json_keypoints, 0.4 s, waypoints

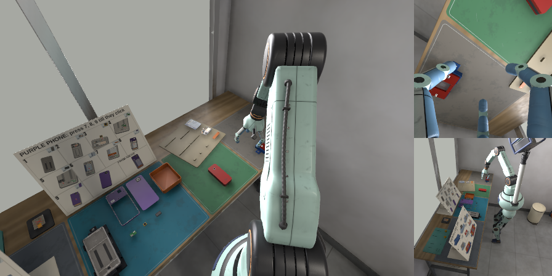R 347 -420 107, 12 1 -99, 99 12 12, 94, tips 0 -60 147, 45 26 147, -46 27 147. Base. Camera 27 155 768, 50 -47 -72, -69 -73 0
{"arm": {"points": [333.2, -421.7, 226.2, 291.0, -427.0, 100.3, 403.5, -413.7, 113.7], "thumb": [0.0, -59.9, 146.7], "index": [45.0, 25.9, 146.7], "middle": [-46.0, 26.8, 146.9]}, "base": [0.0, 0.0, 0.000]}

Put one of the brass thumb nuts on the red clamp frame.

{"arm": {"points": [373.7, -323.5, 237.7, 347.8, -329.5, 113.5, 427.7, -310.0, 123.6], "thumb": [0.0, -45.7, 146.7], "index": [28.1, 16.5, 146.7], "middle": [-30.3, 17.2, 146.9]}, "base": [-0.1, -0.1, 0.000]}
